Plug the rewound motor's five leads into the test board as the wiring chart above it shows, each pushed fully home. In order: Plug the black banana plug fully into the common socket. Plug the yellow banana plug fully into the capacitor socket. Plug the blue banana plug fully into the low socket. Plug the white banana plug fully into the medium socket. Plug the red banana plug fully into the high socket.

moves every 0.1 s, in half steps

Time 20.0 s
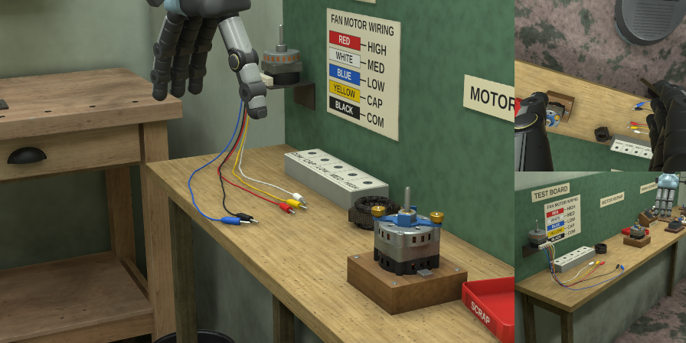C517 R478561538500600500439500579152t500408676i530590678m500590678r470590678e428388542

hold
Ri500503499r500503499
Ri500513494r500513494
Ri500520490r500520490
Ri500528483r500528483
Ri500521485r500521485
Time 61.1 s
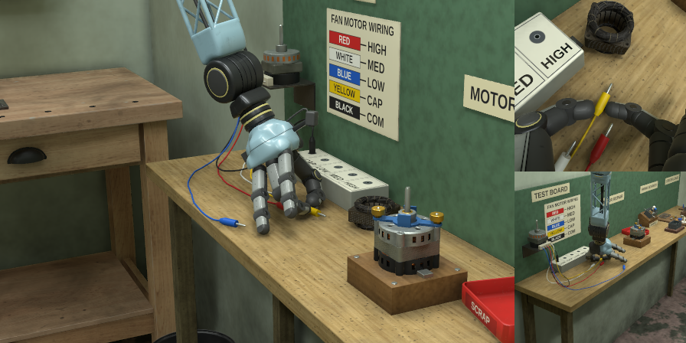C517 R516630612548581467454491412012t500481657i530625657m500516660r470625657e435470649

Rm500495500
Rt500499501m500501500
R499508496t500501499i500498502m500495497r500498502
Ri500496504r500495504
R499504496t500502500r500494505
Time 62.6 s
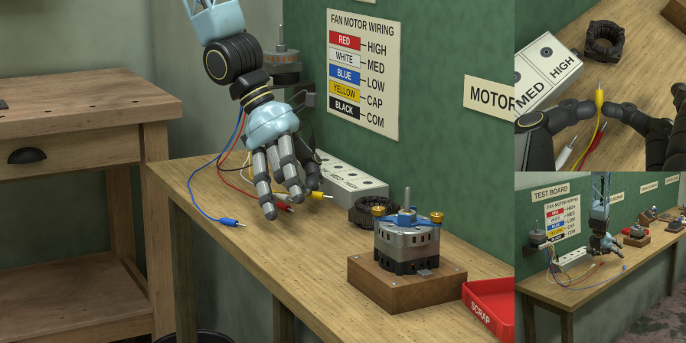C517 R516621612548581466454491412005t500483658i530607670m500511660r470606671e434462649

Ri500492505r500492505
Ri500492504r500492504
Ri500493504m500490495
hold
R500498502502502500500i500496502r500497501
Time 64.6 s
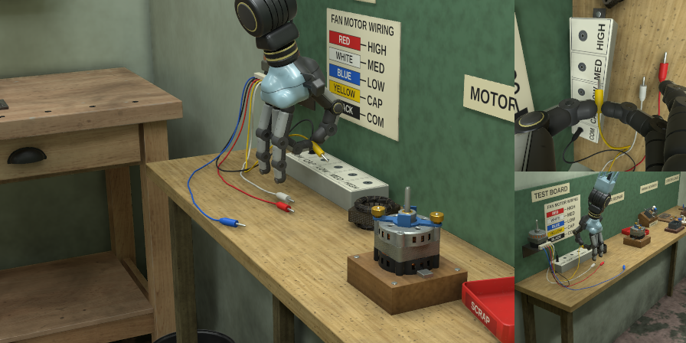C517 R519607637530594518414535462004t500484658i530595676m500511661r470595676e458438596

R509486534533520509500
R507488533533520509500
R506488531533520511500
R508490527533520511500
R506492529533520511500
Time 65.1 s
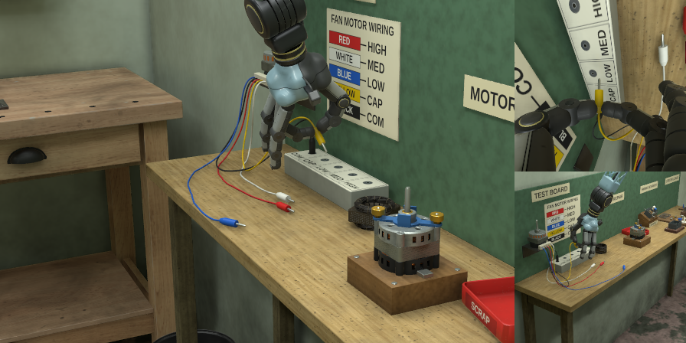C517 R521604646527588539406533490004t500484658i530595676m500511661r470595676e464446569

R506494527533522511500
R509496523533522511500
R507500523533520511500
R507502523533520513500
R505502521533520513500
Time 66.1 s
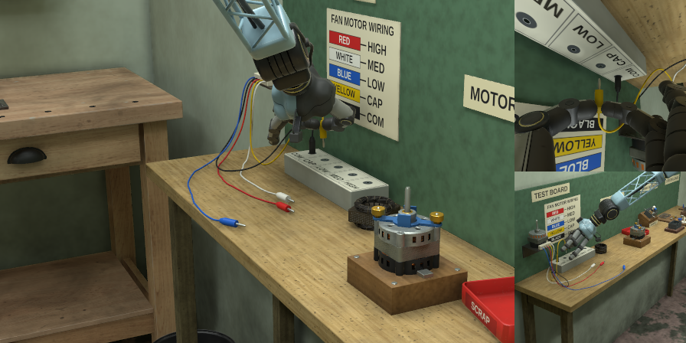C517 R524604658531563571408501539004t500484658i530595676m500511661r470595676e460494524

R503516508521512509500
R501518508511508506500
R499512506t500512492i500499500m500482489r500499501
Rt500509495i500498501m500487494r500498501
Rt500507495m500490495
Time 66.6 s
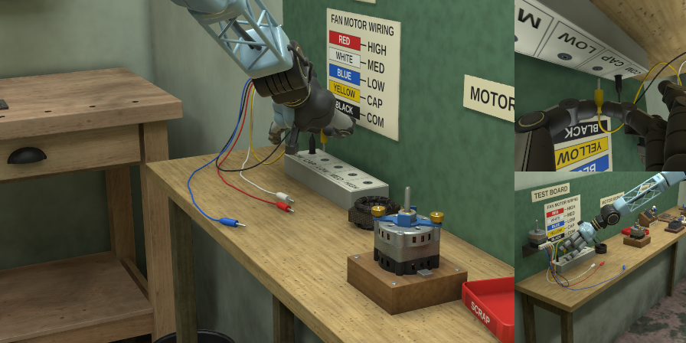C517 R524607659532559574410494543004t500484658i530593677m500512661r470594677e457505521

Rr500499500
Ri500501499r500501500
Rt500507496m500489494
R500500500502500500500
R500506500504502503500
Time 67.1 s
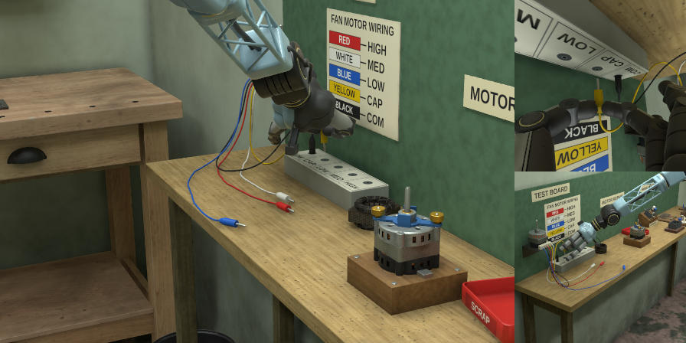C517 R524607659532558575410494543004t500484658i530594676m500512662r470594677e456506520

R502512498505506505500
R502516498505506505500
R500516498
R500514500
R500512500
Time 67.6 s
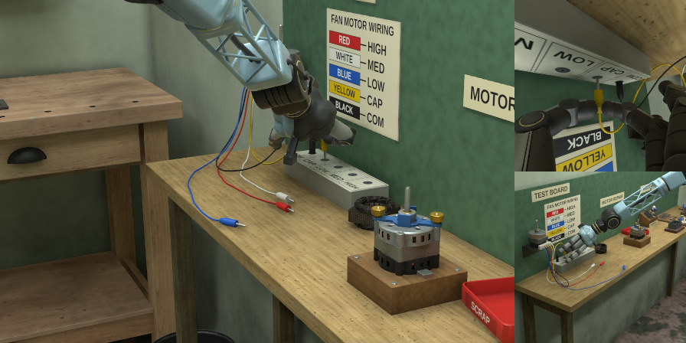C517 R525611659533557576412490546004t500484658i530594676m500512662r470594677e455510520

R500512500
R498512500
R498508502
R500504500m500488493
Rt500508495m500486491r500500499
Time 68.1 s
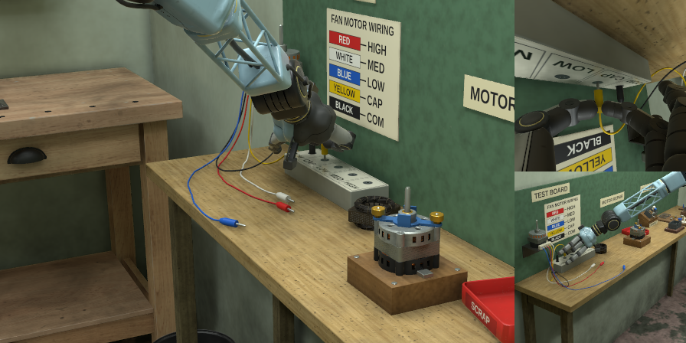C517 R524613659533557576412490546004t500484658i530594676m500512662r470594677e455512521

Rt500509495m500484490
Rt500511494m500481488
R500506500t500512493m500479486r500501500
R500514500t500513492m500478485
R500520502
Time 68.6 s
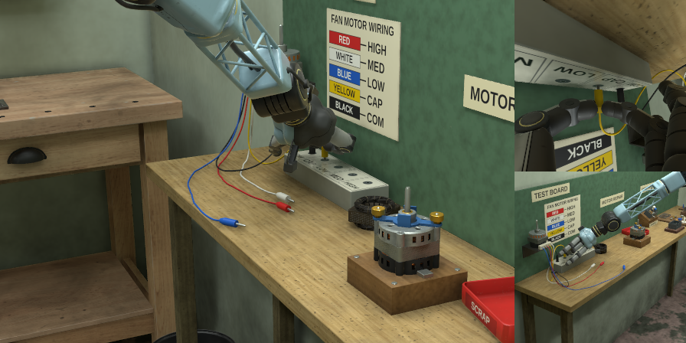C517 R525615659533557576412490546004t500484658i530594676m500512662r470595676e455512522

R498520502
R498522500
R500524502
R500518502
hold
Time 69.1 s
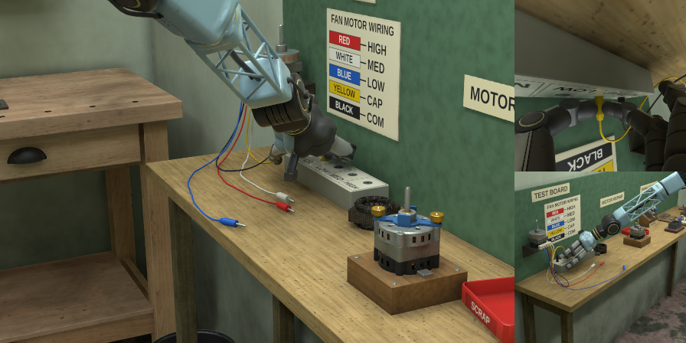C517 R525619659533557576412490546004t500484658i530594676m500512662r470595676e455514523

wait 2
R498500502
R498498502
Rt500512493m500479486r500499500
Rm500478485
Rt500513492m500477484
Rr500501500
Rt500510495m500482489
R498500500t500503498m500494496r500499500
Rt500499500m500501500r500499500
R498500498
R497500495t500499500m500502500
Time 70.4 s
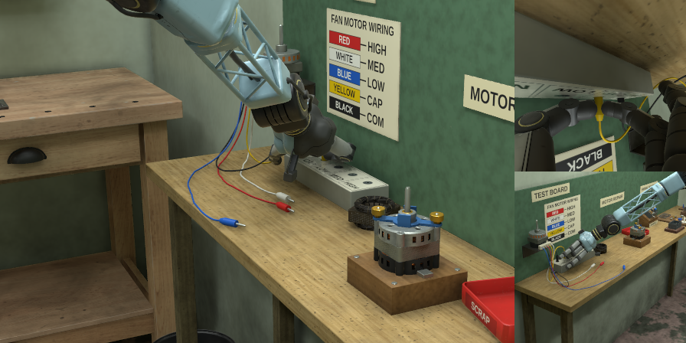C517 R524619658533557576412490546005t500483658i530594676m500512662r470593676e455515523

R494498487t500498500m500502500
R491496479t500496500m500504500
R488492468t500493500i500510495m500508499r500510495
R485488464498498500500t500491500i500520489m500510499r500520489
R486486472492494499500t500490500i500520489m500510499
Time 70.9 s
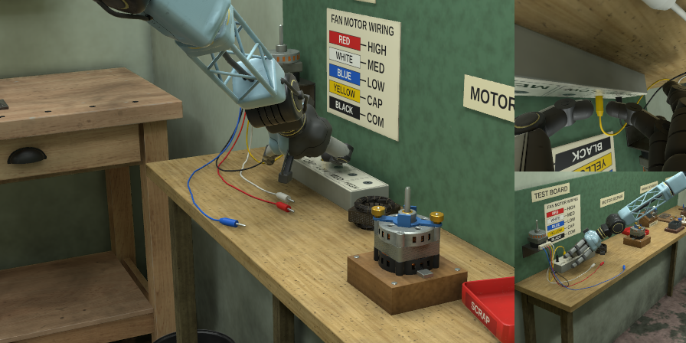C517 R522617652532557575411491545019t500477658i530603672m500520661r470603672e452513516

R490486483486490498500t500489501i500515490m500510499r500515490
R489488488480486497500i500512491r500512492
R488488486475482494500t500496501i500509493r500509493
R482486481473480494500t500499500i500506495r500507494
R477484479470480496500
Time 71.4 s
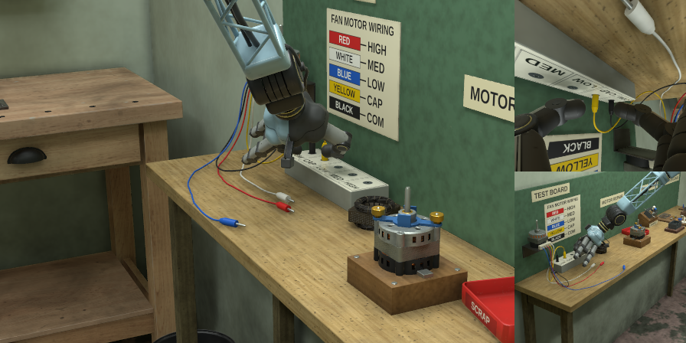C517 R518614647526569567406502534038t500468658i530624658m500529660r470620661e461489524

R471486476468478496500r500505496
R467488475468478496500i500503497r500505496
R465490473470478496500
R461490472470478496500r500503497
R460492470468478496500
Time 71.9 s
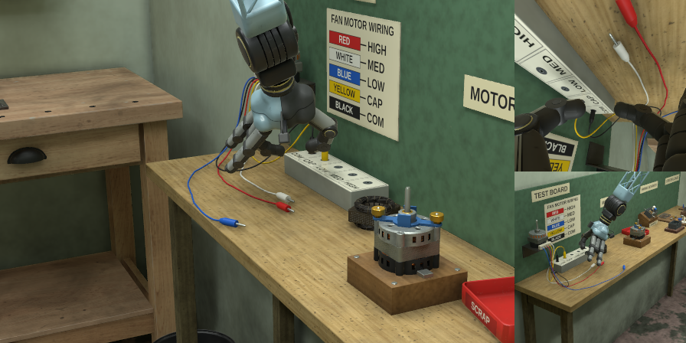C517 R509611639518584551402514512038t500468658i530622660m500530660r470624658e465458546

R456494470468478496500
R455496472469480494500i500504496
R454498469469480494500
R452500467468478496500
R452502469468478496500i500503497
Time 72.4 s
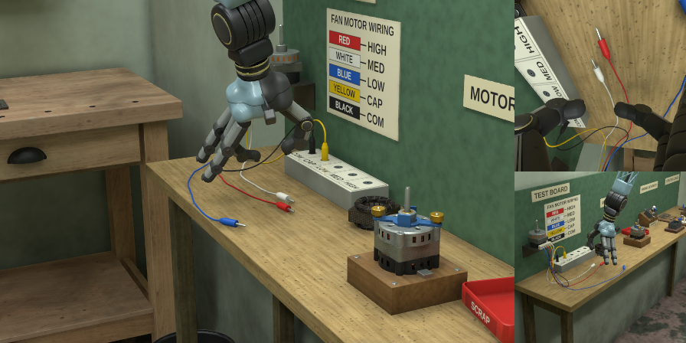C517 R498610629516594529403520488038t500468658i530622660m500530660r470624657e463440568

R452502471468480496500
R452504467468480496500
R454504469469478494500
R453508471467478493500i500503497
R455508472467480493500
